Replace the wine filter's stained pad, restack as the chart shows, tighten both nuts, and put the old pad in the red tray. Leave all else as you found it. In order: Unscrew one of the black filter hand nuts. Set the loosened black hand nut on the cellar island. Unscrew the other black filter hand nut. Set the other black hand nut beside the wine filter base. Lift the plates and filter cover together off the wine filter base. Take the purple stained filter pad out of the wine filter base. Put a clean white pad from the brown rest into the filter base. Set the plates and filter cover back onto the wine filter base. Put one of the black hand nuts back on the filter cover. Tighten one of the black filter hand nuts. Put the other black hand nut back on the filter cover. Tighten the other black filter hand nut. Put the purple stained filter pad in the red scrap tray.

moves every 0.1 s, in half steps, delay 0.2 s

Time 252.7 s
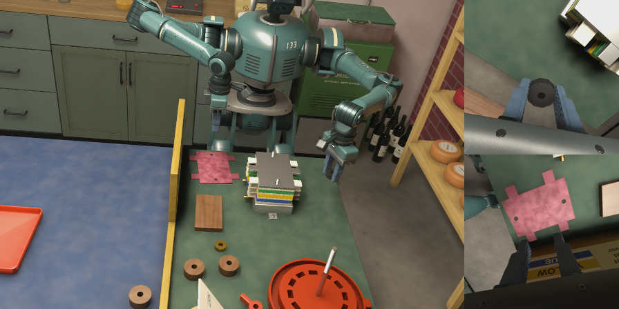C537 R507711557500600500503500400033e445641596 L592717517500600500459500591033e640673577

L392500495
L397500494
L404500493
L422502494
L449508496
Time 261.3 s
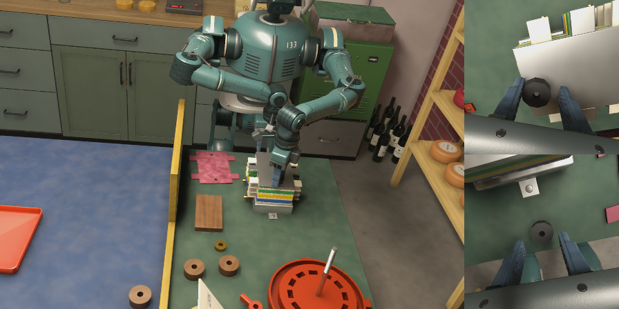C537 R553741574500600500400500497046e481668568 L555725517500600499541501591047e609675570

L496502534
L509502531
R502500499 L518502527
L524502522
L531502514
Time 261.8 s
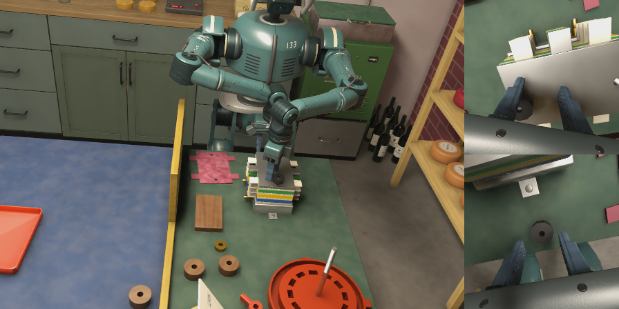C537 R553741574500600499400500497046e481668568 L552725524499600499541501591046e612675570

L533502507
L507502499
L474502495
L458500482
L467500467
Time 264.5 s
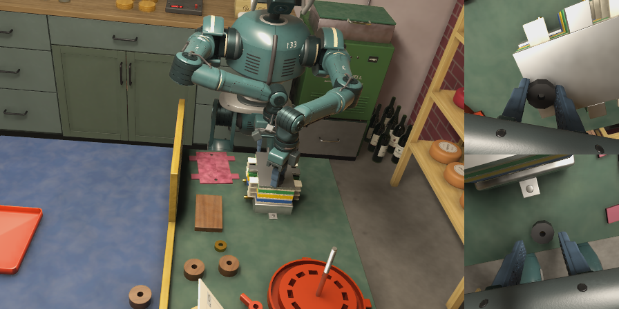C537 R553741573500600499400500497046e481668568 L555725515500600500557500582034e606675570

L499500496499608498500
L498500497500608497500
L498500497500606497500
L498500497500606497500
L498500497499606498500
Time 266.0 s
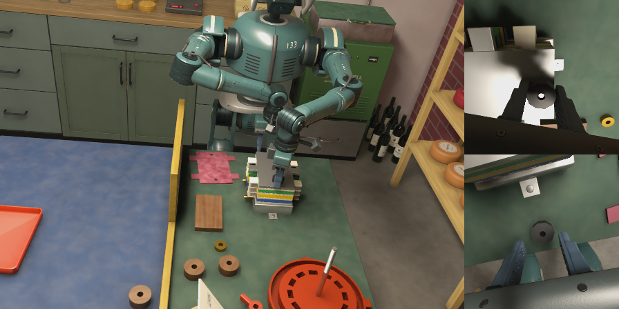C537 R553741573500600499400500497046e481668568 L555725515500600500467500406034e606674570

L494500499500608500500
L496500501502610499500
L496500501500610497500
L496500501500610497500
L496500501500610497500
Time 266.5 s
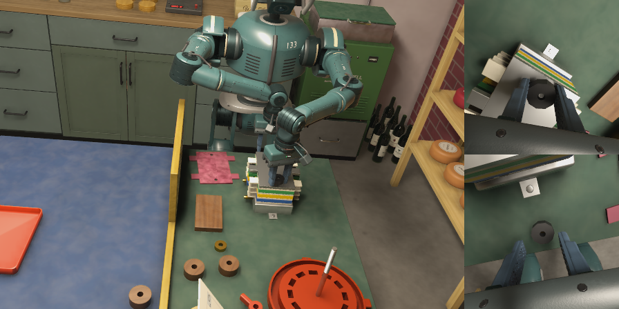C537 R553741573500600499400500497046e481668568 L555725515499600500404499473034e607674570

L497500502500604497500
L500500500500466500500
hold
hold
hold
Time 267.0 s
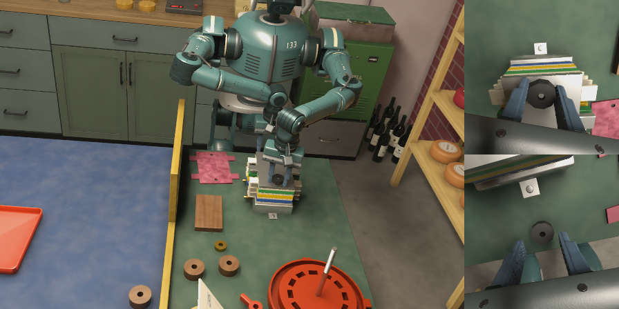C537 R553741573500600499400500497046e481668568 L555726515499600500401499516033e606674570

hold
R499510498500506500500 L500500500500496500512
R499522498500514500500
R499534498500516500500
R499540498500514500500
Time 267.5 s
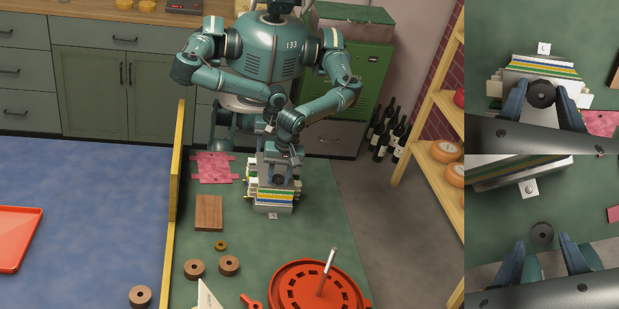C537 R553742573500600499400500500046e481668568 L555725515499600500400499505042e606674570

R499536498500508500500
R499528498500504500478 L500498500
R500518500 L500486500
R500508500 L500470500
L507456502
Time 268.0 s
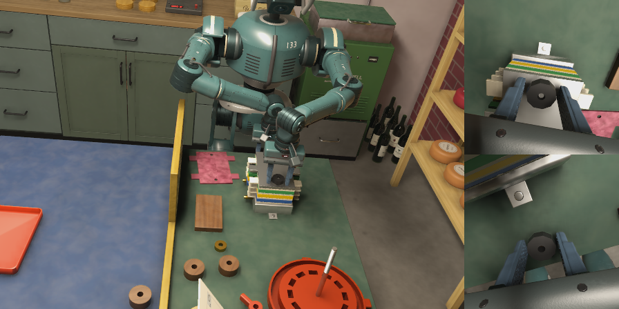C537 R553751573500600500400500509036e482673568 L555725515499600500400499504045e606674570

L521452504
L549464508
L577482514
L597494518
L604496520
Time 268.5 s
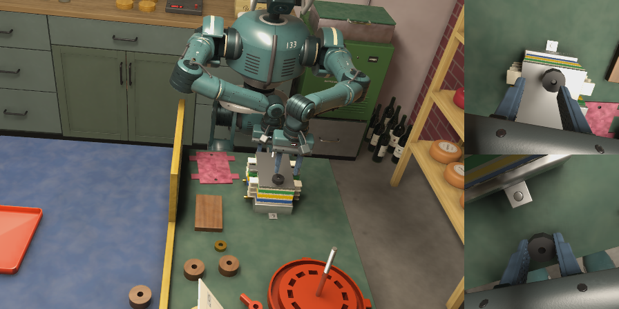C537 R553751573500600499400500509033e482674568 L562715516499600500400499505045e611669570

L608496522
L608496522
L608498522
L607498521
L606496519
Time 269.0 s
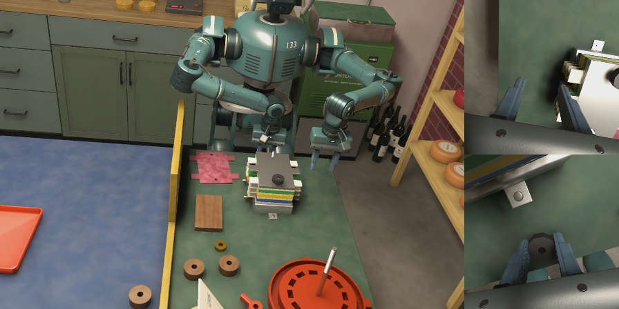C537 R553751573500600499400500509033e482674568 L590714521499600499400499505045e638670576

L597496518
L571498513
L545498509
L521500504
hold
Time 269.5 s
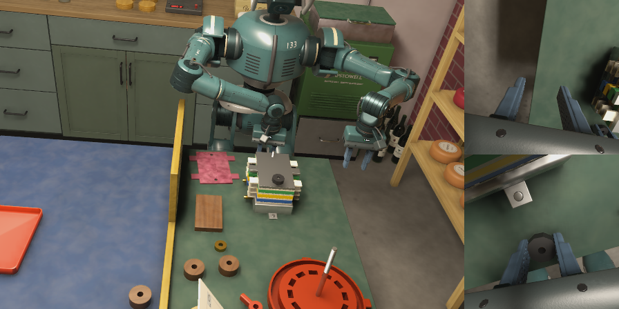C537 R553751573500600499400500509033e482674568 L613713526499600499400499505045e656671586

L500500500
hold
R500500500
R500490500
R500474500500498500500
R501446502500490500500
R501422502500480500500
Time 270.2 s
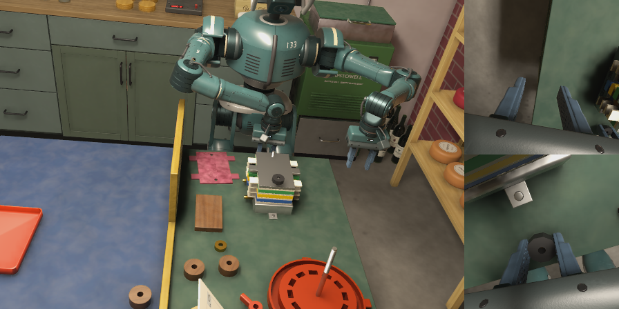C537 R553750573500600499400500509033e482673568 L615713526500600500400500505045e657671588

R500406500500470500500
R499402498501464502500
R499406496501462502500
R501416489500460500500e497462510
R503440468500454500500e498474507
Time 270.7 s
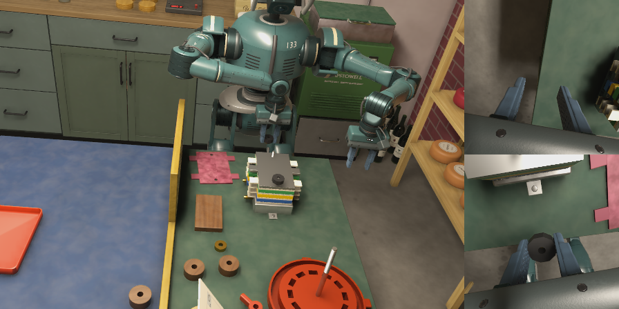C537 R553728573500600500401500485033e479663569 L615713526500600500400500505045e657671588

R503464445500450500500
R506484422500442500500
R507496411500436500500
R506502419498442501500
R504502436497454500500
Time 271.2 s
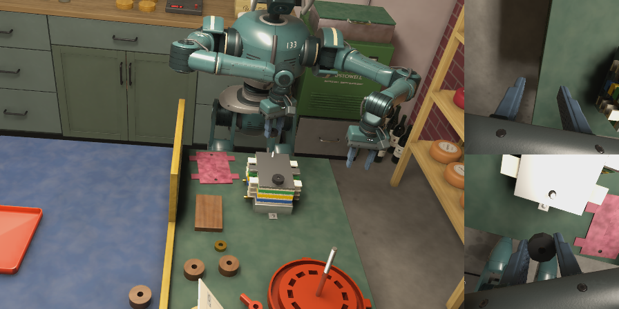C537 R554716560500600501418500443033e479659570 L615713526500600500400500505045e657671588

R502508463497472500500
R500512480497486500500
R499510493
hold
R500502500
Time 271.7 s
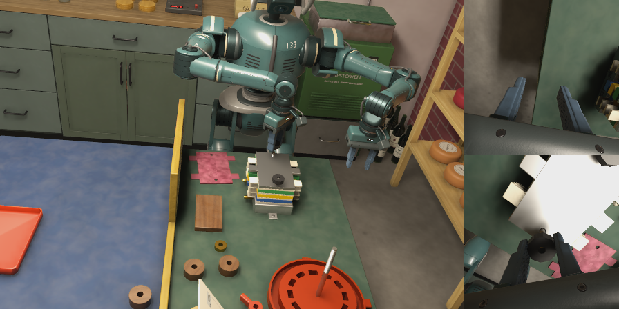C537 R554718548500600499438499421033e483663569 L615713526500600500400500505045e657671588

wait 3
R500502500
R502506499
R503510498
R502512499
R500512500
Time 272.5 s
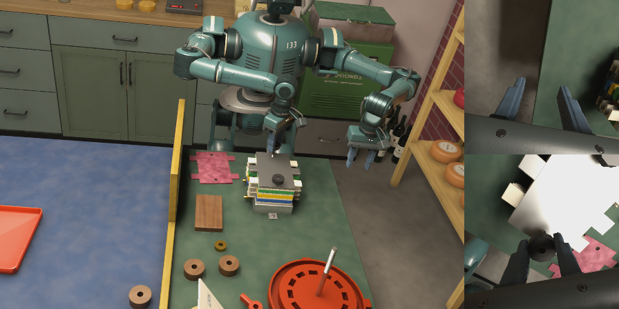C537 R554719547500600499438500422033e483663569 L615713526500600500400500505045e657671588

R499512498
R500512500
R500512500
R500512500
R500510500
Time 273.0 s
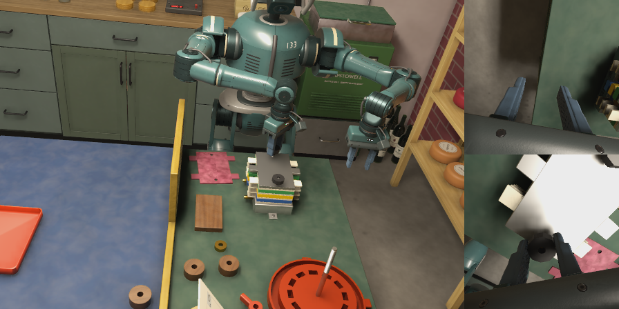C537 R555722547500600499438499422033e483665569 L615713526500600500400500505045e657671588

R500506500
hold
hold
R500504500500516500500
R500504500500534500500
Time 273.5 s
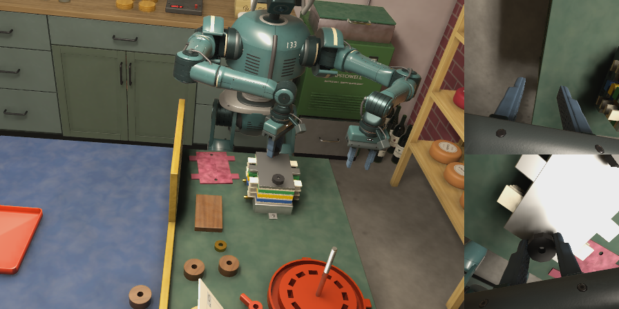C537 R555724547500600499438500422033e483666568 L615713526500600500400500505045e657671588

R500506500502552499500
R500506500502568499500e501488502
R500506500502576499500
R501506502502576499513
R501506502502562499500
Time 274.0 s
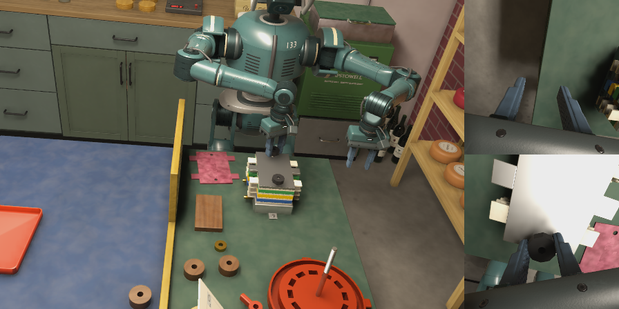C537 R555724547500600499411499454033e483664569 L615713526500600500400500505045e657671588

R501504502502544499500
R500500500500524500500
hold
hold
hold
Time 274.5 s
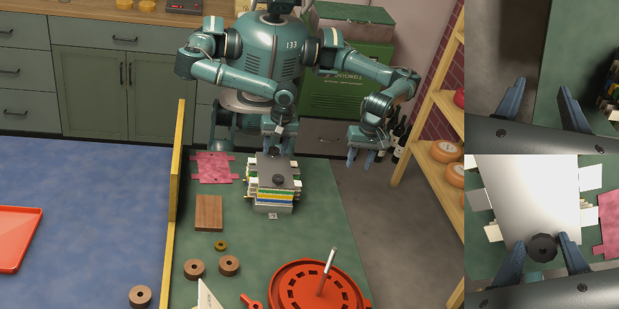C537 R555725547500600500400499493046e484663569 L615713526500600500400500505045e657671588

hold
R493498501
R486496498
R487496487
R493500475
R490500470
R480500470500502500500
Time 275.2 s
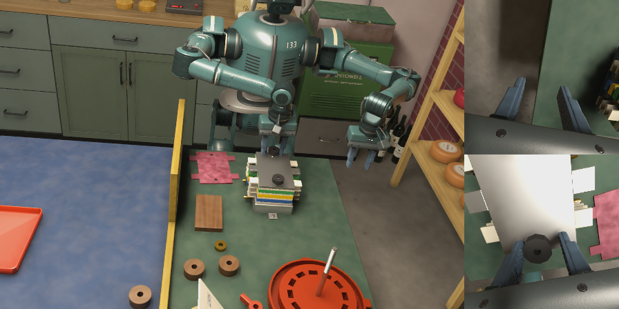C537 R553724546500600500400500493046e482663569 L615713526500600500400500505045e657671588

R470500480
R465500491
R465500504
R470500513
R479500522
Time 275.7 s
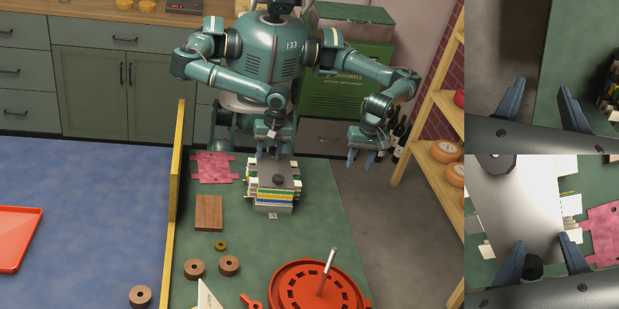C537 R548724540500600500400500494046e479664569 L615713526500600500400500505045e657671587

R486500531
R494500538
R502502539
R510502535
R514502532
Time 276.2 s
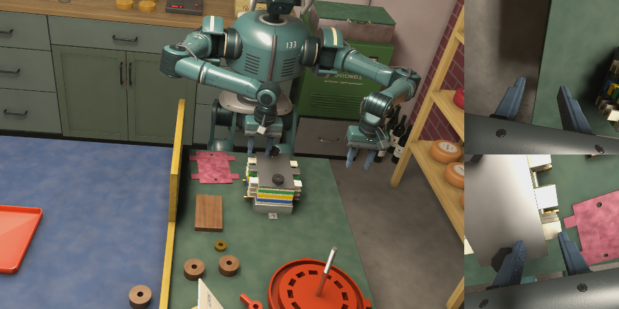C537 R542724545499600499400499495045e472664571 L615713526500600500400500505045e657671587

R524502527
R533502520
R539502508
R538502496
R532502483
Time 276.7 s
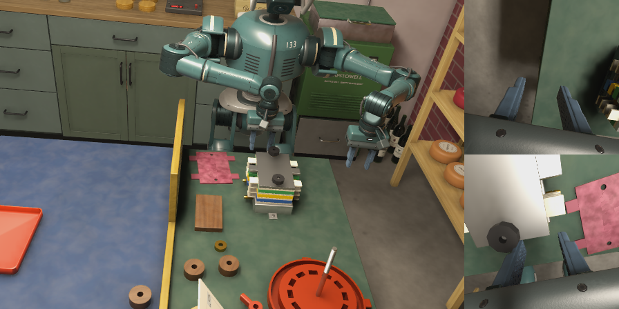C537 R545724553499600500400499494045e473663571 L615713526500600500400500505045e657671588

R526502475
R514502466
R506502465
R501502466
R497502467
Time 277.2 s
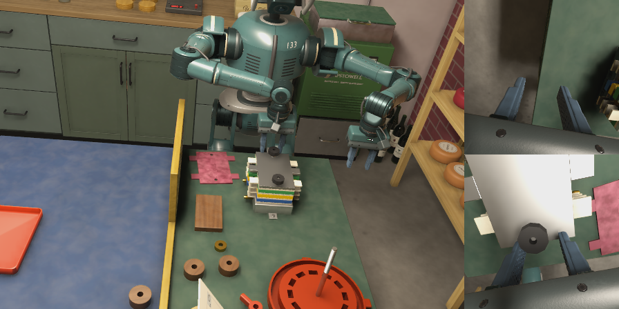C537 R553725550500600500400500493046e481664569 L615713526500600500400500505045e657671588

R491500469
R480500470
R470500480
R465500491
R468500504
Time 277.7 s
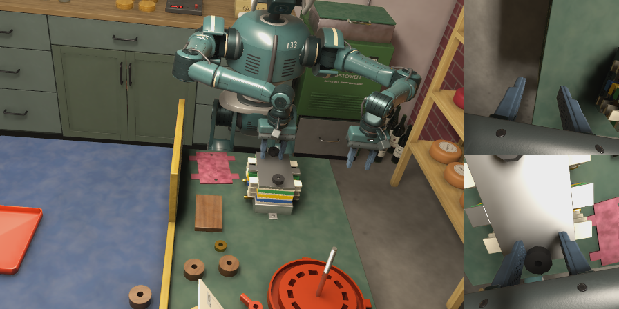C537 R552725542500600500400500494047e482665569 L615713526499600500400499505045e657671588

R470502510e471494508
R477502523e473490508
R484502532
R494502538
R502502539
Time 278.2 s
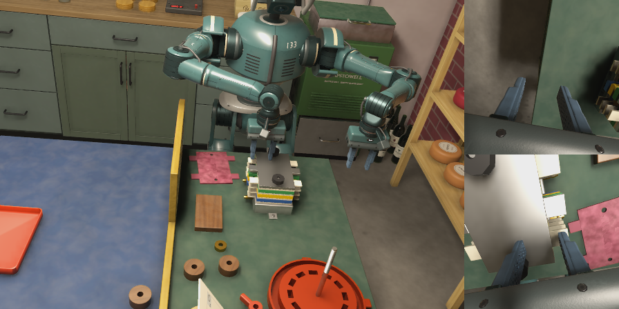C537 R544725541500600499400500495045e475664570 L615713526500600500400500505045e657671587

R509502534
R516502533
R524502527
R534502521
R539502508
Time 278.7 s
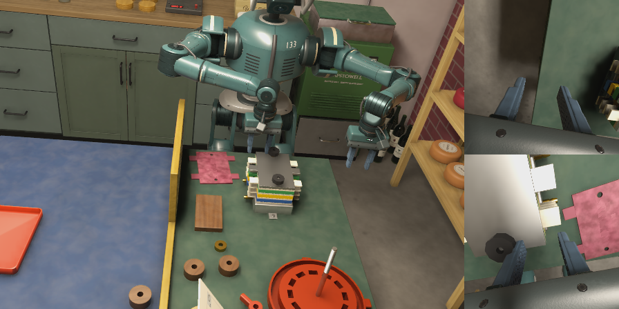C537 R542725550499600499400499495044e472663571 L615713526500600500400500505045e657671588

R538502496
R531502484
R526502475
R514502466
R506502465
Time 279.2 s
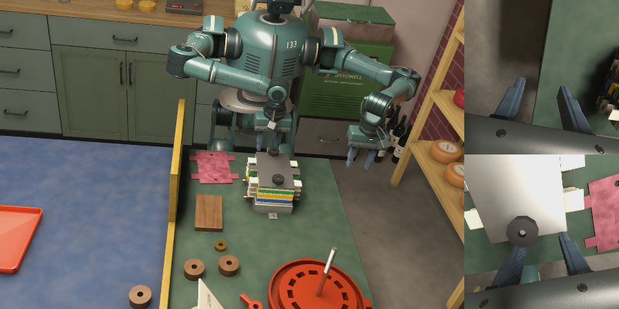C537 R551725553500600500400500493046e478663570 L615713526500600500400500504045e658671588

R500502467
R497502467
R490502467
R481502472
R471502479
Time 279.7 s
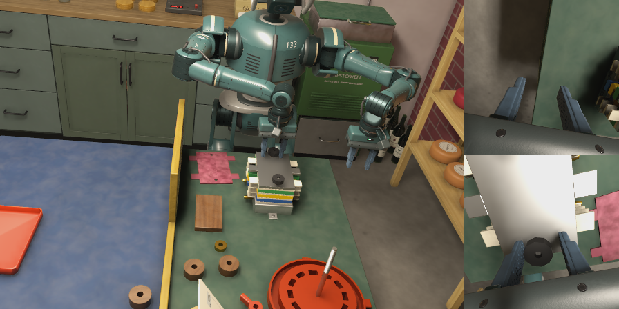C537 R553725545500600500400500493046e482665569 L615713526499600500400500505045e657671588

R465502491
R465502504
R469502512
R479502522
R486502531
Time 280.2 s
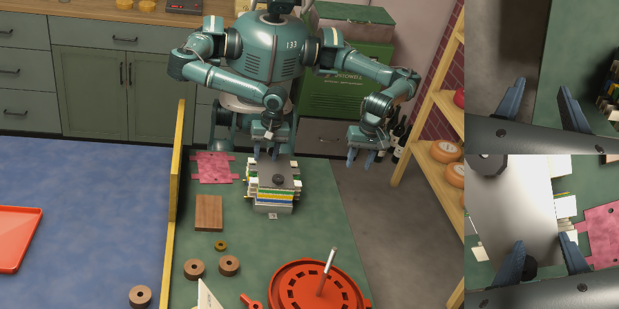C537 R546725540500600499400500494046e478665569 L615713526500600500400500505045e657671588

R493502536
R497502538
R505502542
R514502545e501490502
R530502535
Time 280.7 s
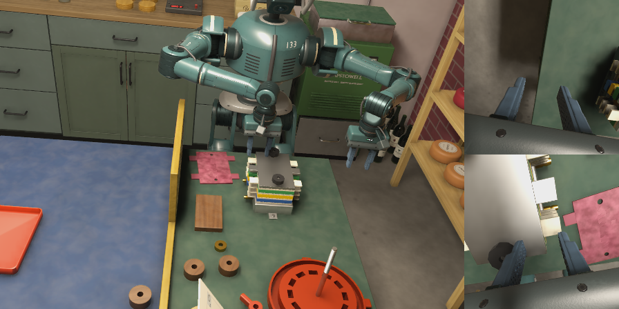C537 R542725547500600499400500494045e471665571 L615713526500600500400500505045e657671588

R543500520
R548500500
R543500484
R531500468
R519500460
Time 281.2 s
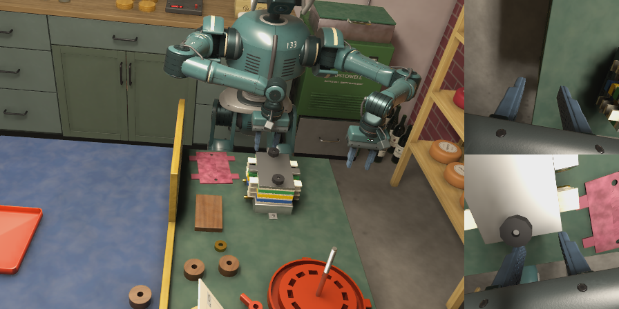C537 R550726554500600500400500494046e477663570 L615713526500600500400500504045e657671588

R509500473
R505500491
hold
hold
R500500500500500500478
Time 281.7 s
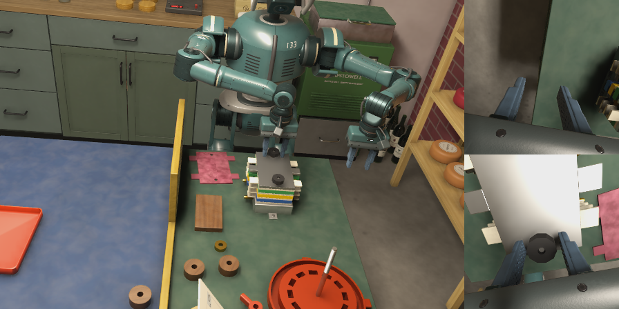C537 R555726547500600500400500494046e483664569 L615713526500600500400500505045e657671588

hold
hold
hold
hold
hold
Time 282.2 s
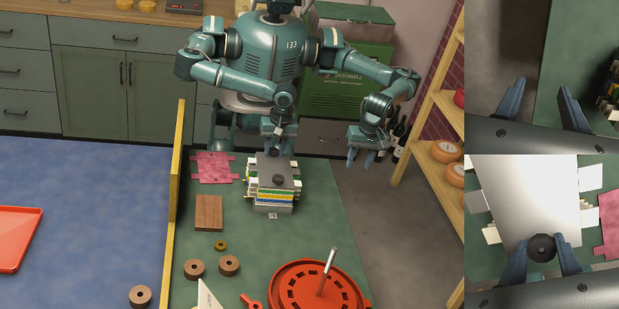C537 R554726547500600500400500494034e483664569 L615713526500600500400500505045e657671588

R503500500500516500500
R503500500500538500500
R503500500500568500500
R503500500502592499500
R503500500502604499500e504486502
R503500500500606497500
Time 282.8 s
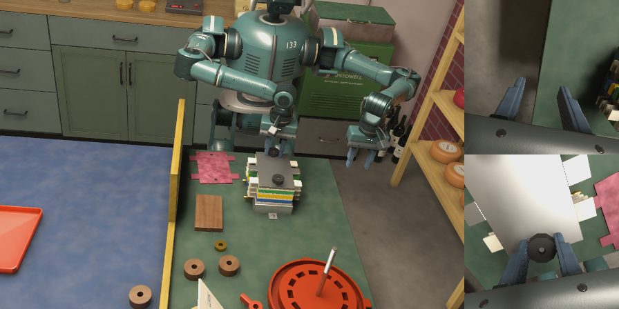C537 R554726547499600500402499520034e484664569 L615713526500600500400500505045e657671588

R503500500499582498500
R503500500500556500500
R503500500500542500500
R500500500500490500500
hold
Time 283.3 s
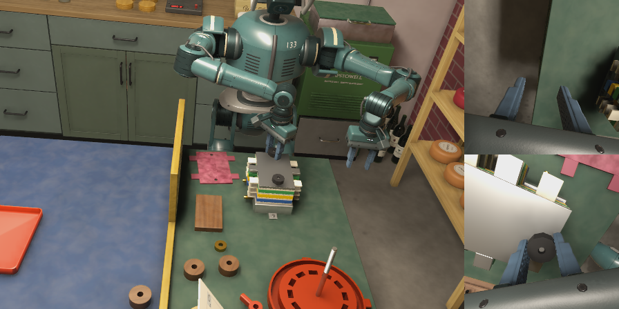C537 R554726547500600500441500581033e484661569 L615713526500600500400500505045e657671588

hold
hold
hold
R500500500500514500500
R500500500500530500500
R500500500500540500500
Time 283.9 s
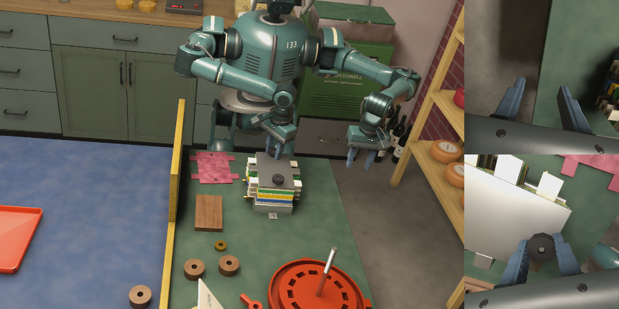C537 R554726547500600500439500579033e484662569 L615713526500600500400500505045e657671588

R500500500500490500500
R500500500500474500500
hold
hold
hold
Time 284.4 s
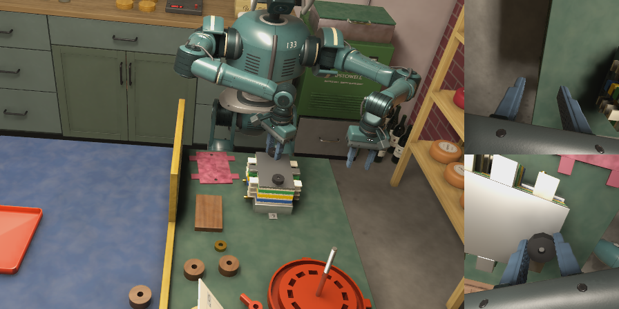C537 R554726547499600500443500582033e484662569 L615713526500600500400500505045e657671588

R500500500500496500513
hold
hold
hold
R500494500
R500480500
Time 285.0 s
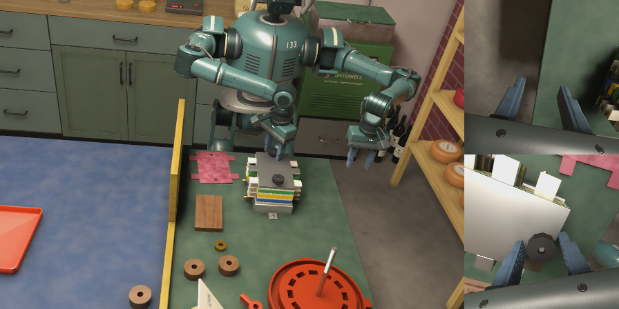C537 R554726547500600500441500581046e484662569 L615713526500600500400500505045e657671588

R497466502
R492454506500504500500
R481456517500510500500
R462474532500518500500
R444492546500524500500
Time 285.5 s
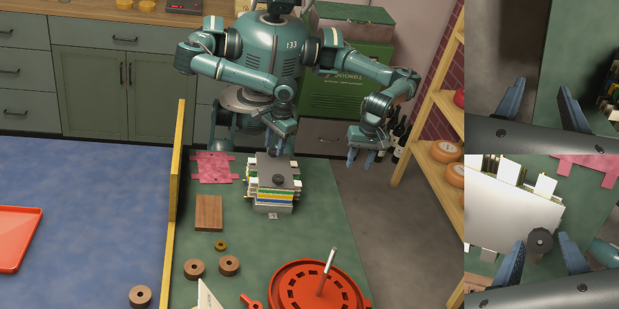C537 R554719548500600500442500581046e483659570 L615713526500600500400500505045e657671588

R432502555500530500500
R425504560500532500500e420488531
R424506562502532499500e423488537
R428512558503532500491e427498536
R438524551501528502500
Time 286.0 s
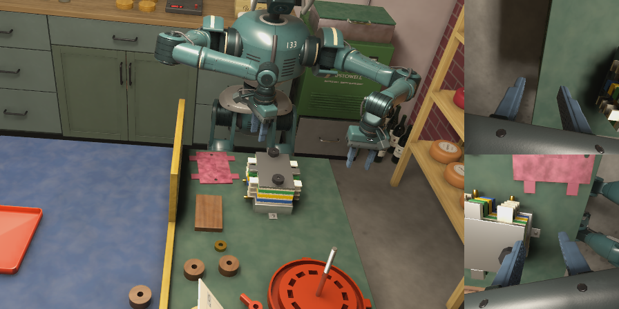C537 R539716560500600499462501592046e466655575 L615713526499600500400499505045e657671588

R452544540501522502500
R471566525500512500500
R486582511500506500500
R494584502
R499574498
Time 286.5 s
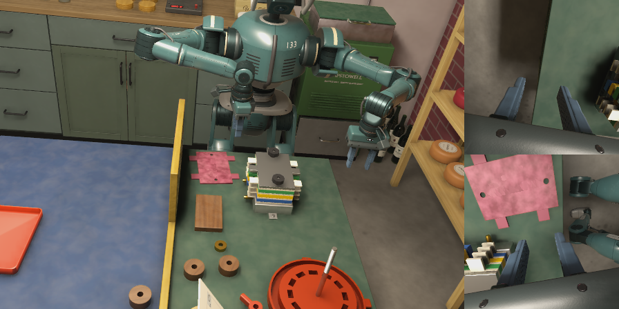C537 R525725572500600499483501599037e452658582 L615713526499600500400500505045e657671588

R502556499e510520490
R502532499e508508494
R500512500
hold
hold
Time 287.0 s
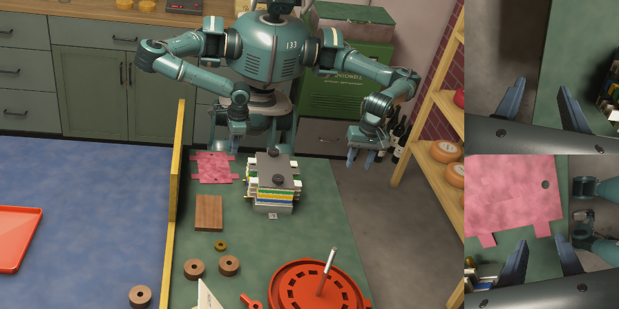C537 R524742572500600499484501599037e453666580 L615713526500600500400500505045e657671588

hold
R500508500
R500520500
R497534500502502499500
R497540500
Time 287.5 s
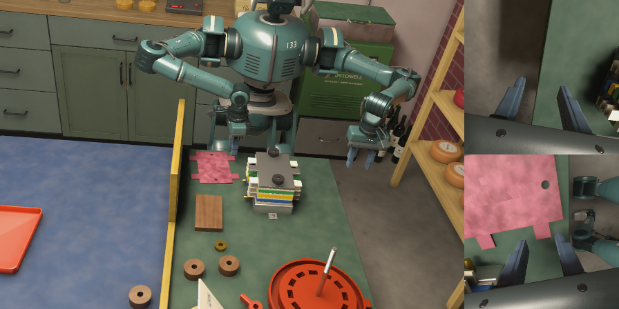C537 R524744572500600499484501599037e453666580 L615713526500600500400500505045e657671588

R500536500
R501528502
R500514500
R500508500
hold
